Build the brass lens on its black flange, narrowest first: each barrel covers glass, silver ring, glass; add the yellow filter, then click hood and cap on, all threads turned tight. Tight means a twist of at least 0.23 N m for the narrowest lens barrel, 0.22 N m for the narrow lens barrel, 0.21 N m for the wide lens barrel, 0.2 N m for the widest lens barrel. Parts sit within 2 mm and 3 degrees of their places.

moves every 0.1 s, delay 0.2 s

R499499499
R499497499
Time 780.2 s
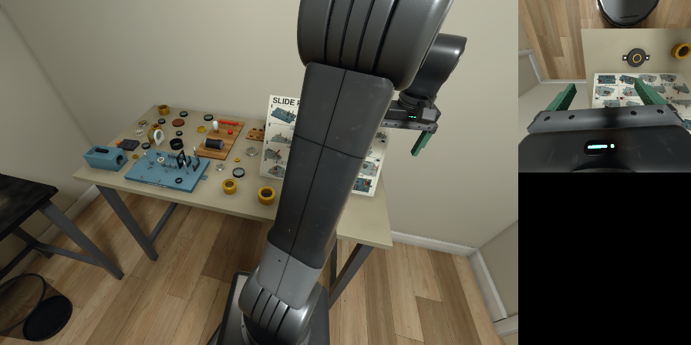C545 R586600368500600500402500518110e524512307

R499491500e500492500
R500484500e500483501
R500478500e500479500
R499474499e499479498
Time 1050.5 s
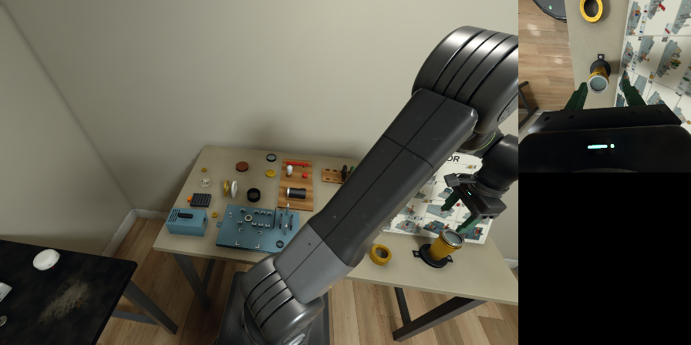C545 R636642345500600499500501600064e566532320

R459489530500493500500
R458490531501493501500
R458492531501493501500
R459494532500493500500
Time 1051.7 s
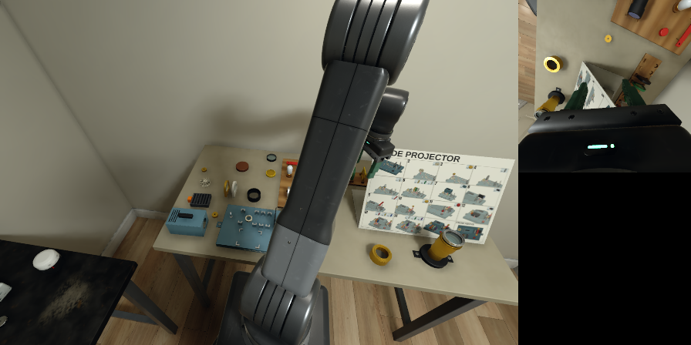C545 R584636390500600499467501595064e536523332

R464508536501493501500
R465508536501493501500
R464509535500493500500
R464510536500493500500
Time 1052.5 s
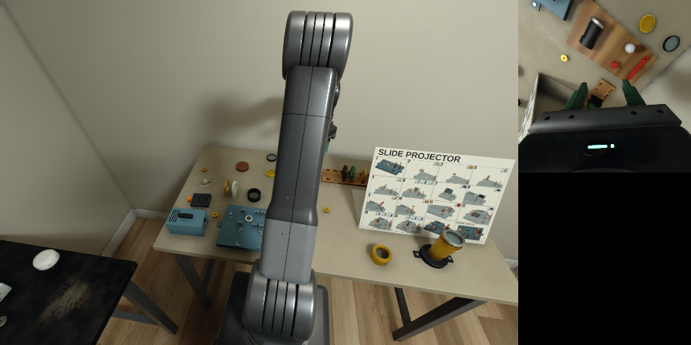C545 R552644423501600498448502585064e523532351

R466515536500493500500
R467517536500493500500
R468518535501493500500
R469519535501493501500
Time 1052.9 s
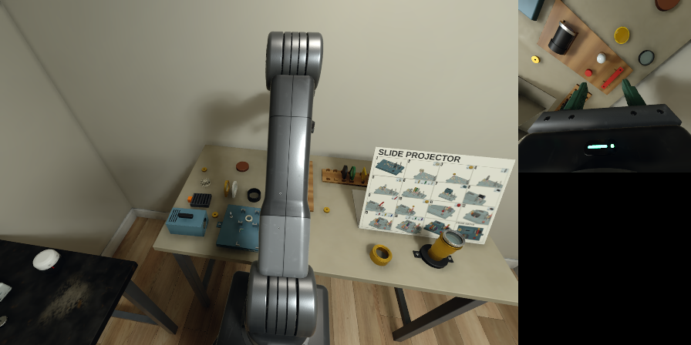C545 R538651439501600498439502579064e517542363

R469520534501493501500
R470523532501495500500
R473525529501497500500
R483528520
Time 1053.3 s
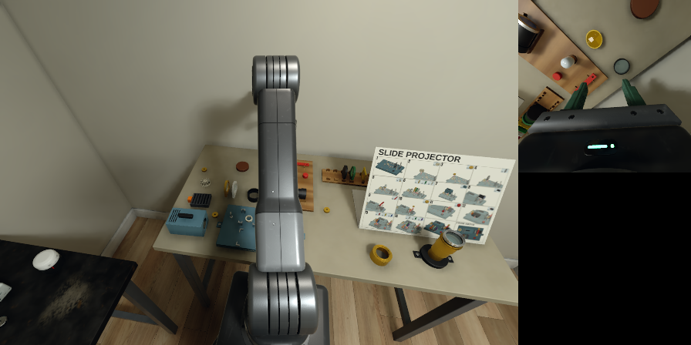C545 R524660455500600499431501572064e510555374

R492528510
R498525503
R500520500
R500510499
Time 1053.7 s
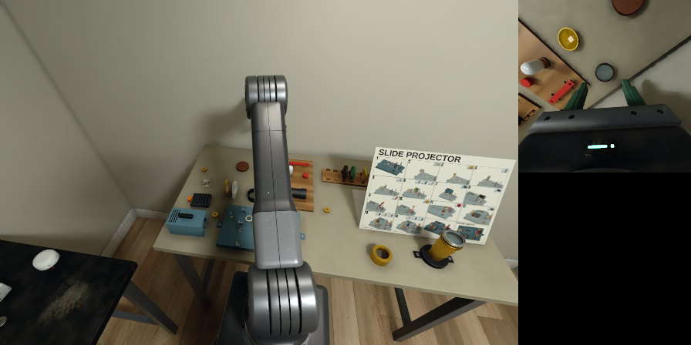C545 R517673463500600499430501571064e505569382

R500502498
hold
R501499499
hold
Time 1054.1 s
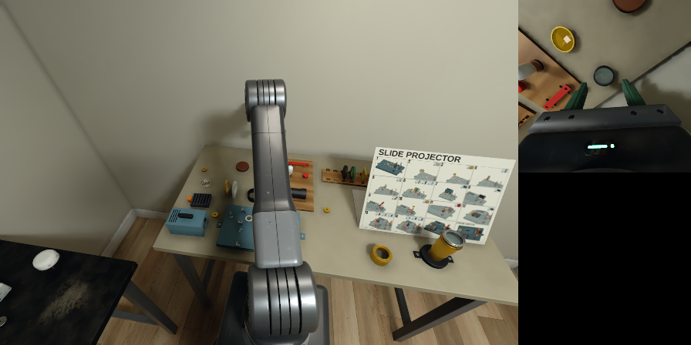C545 R517677463500600499430501571064e505572384

hold
R501499499
R502499499
hold
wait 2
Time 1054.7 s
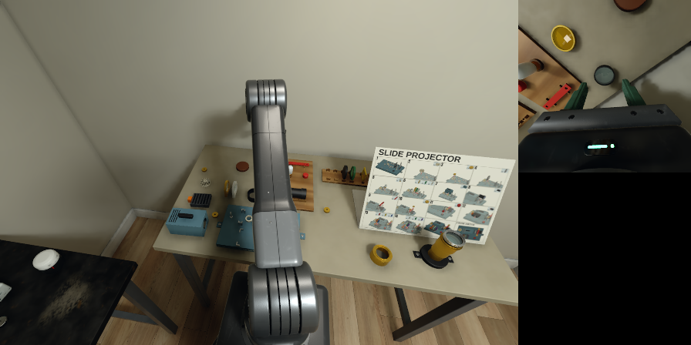C545 R517677463500600499430501571064e505572384

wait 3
R500504498
R500511498
R500518498
R500521498
R500519498
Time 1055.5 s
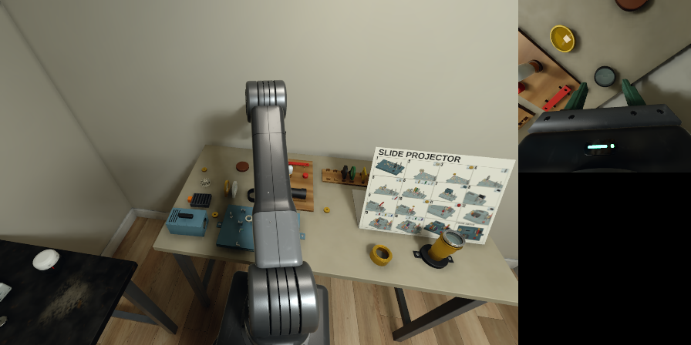C545 R517680463500600499430501571064e505573384

R500513499
R500507499
hold
hold
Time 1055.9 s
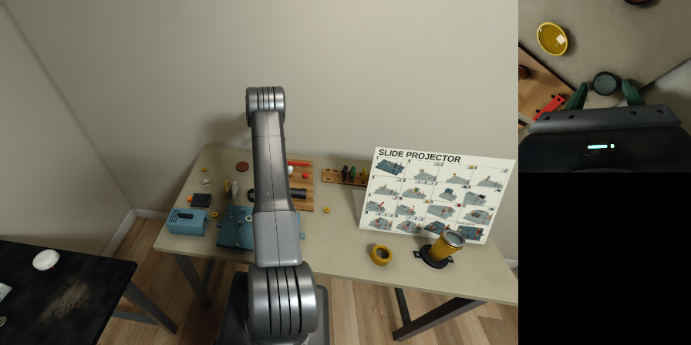C545 R517688462500600499430501571064e505578386

R500498499500500500460
R500499499500500500460
R500499499500500500460
hold
R501499499500500500460
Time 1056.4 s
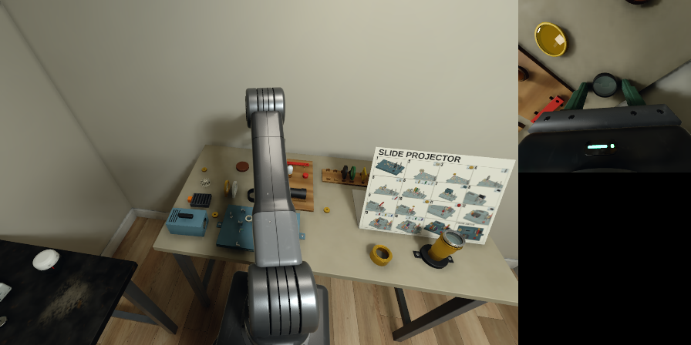C545 R517688462500600499430501571064e505578386

R501499499500500500490
R500499499500500500490
R500499499500500500490
hold
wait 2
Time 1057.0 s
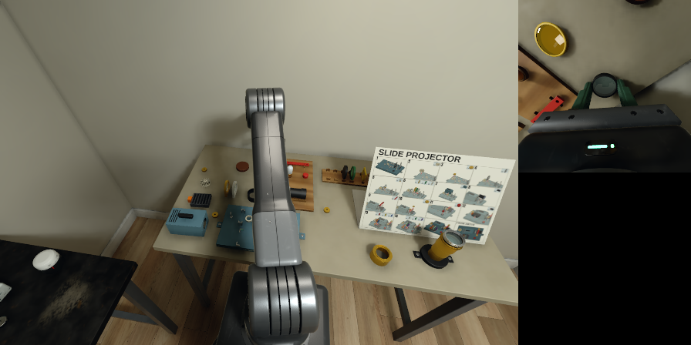C545 R517689462500600499430501571046e505579386

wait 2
R500489499
R500478499
R501464499
R502456498
R508455490
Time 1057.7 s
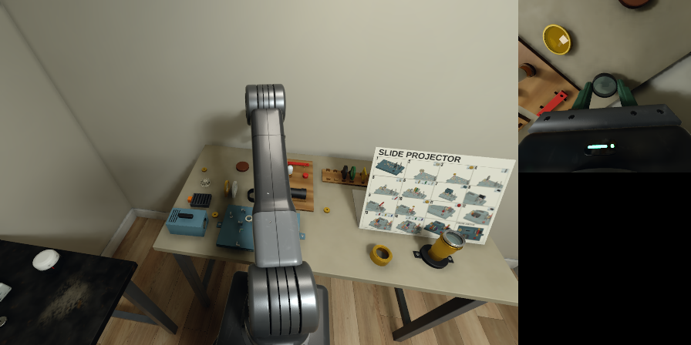C545 R517682462500600499430501571046e505576385

R515459481
R523464474
R528469468
R532474464
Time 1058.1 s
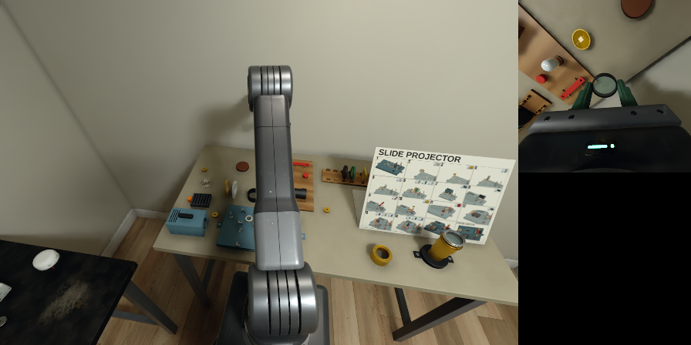C545 R522663457500600499430501571046e507562378

R533477462
R533480461
R533481461
R534482461
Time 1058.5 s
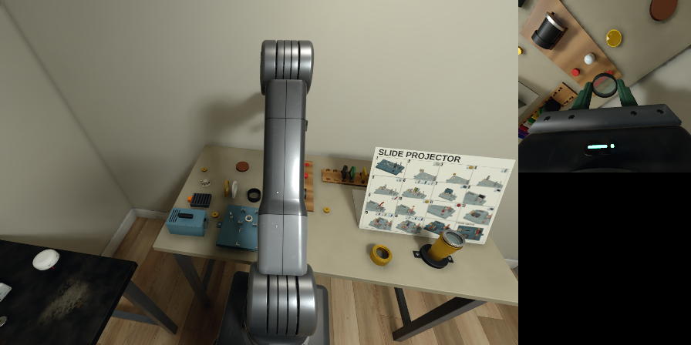C545 R536652441500600499430501571046e514546367

R535483461
R535484461
R535485461
R535486461
